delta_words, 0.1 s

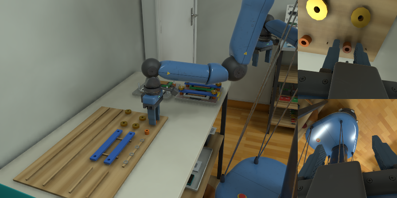R 607 486 1397, 0 100 0, 87 0 50, 94. L -10 540 914, 0 100 0, 40 0 92, 31. Base. Camera 567, -3 44 90, 100 6 0

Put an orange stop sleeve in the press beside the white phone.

R right 0 L down 1 close 20 B500500500
